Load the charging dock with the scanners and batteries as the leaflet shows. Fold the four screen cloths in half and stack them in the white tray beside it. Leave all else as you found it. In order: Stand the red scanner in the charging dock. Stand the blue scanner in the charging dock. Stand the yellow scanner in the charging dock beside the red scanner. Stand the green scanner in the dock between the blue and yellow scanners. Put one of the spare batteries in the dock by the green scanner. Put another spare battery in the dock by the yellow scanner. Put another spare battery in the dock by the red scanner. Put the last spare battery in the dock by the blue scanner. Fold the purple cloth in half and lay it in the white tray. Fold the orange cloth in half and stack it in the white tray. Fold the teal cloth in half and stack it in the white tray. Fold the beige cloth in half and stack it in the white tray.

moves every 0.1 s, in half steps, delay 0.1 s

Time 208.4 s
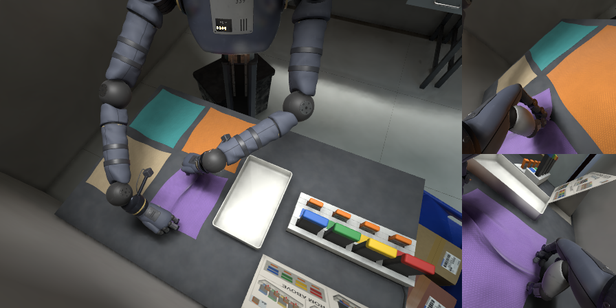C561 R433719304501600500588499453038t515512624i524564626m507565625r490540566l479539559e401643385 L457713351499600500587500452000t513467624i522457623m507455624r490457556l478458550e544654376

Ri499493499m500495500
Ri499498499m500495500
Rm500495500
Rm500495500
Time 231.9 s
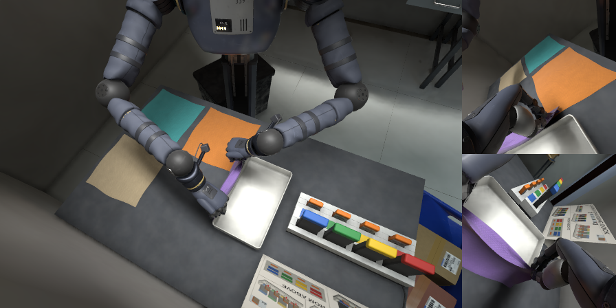C561 R478697308489597479590500455000t516535625i524549625m507548626r490543556l478542551e404638380 L498697356500600500589500455000t513467624i522457623m507455624r490457556l478458550e585652383

R536522483497500501500e537504486 L536522483
R535522482 L536522483
R535522482 L536522483
R535524485 L535524482
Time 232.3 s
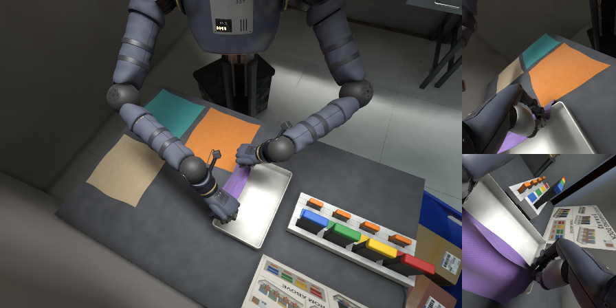C561 R486701304488597477589500455000t516535625i524549625m507548626r490543556l478542551e412639377 L506701352500600500589500455000t513467624i522457623m507455624r490457556l478458550e589651385

R534524484 L534524484
R534524484 L534526484
R534526484 L534526484e511494504
R534526484 L532528483
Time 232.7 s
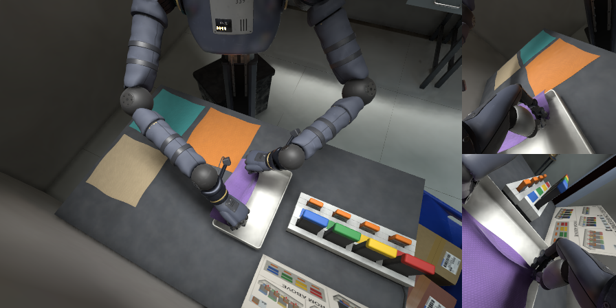C561 R493707300489597477589500455000t516535625i524549625m507548626r490543556l478542551e422641375 L514706348500600500589500455000t513467624i522457623m507455624r490457556l478458550e591651387

R532528483 L532528483
R532526483 L531528485
R534526484 L534526484
R534524484e562492495 L534524484
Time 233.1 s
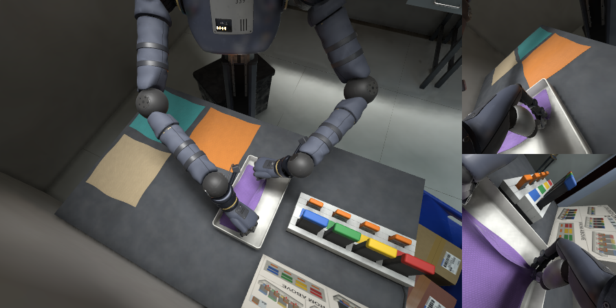C561 R500712297489597477589500455000t516535625i524549625m507548626r490543556l478542551e434643374 L520712345500600500589500455000t513467624i522457623m507455624r490457556l478458550e592651388

R527520488e551488494 L527518488
R517510489e539490496 L518512492
L509506496
R501500498
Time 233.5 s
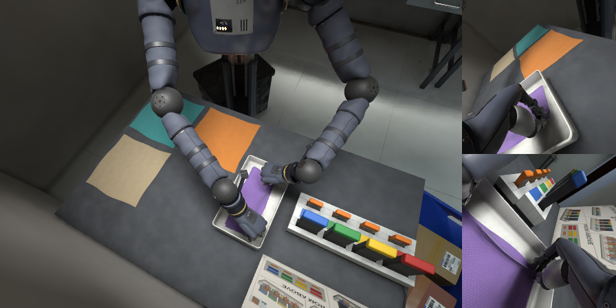C561 R506717294488597477589500455000t516535625i524549625m507548626r490543556l478542551e445641373 L526716342500600500589500455000t513467624i522457623m507455624r490457556l478458550e593651388

L500502500
hold
Ri498494498
Rt500510496i499499499m499498497r500499502l500499501 Lt504483495i500499500m499502498r500501502l500501501
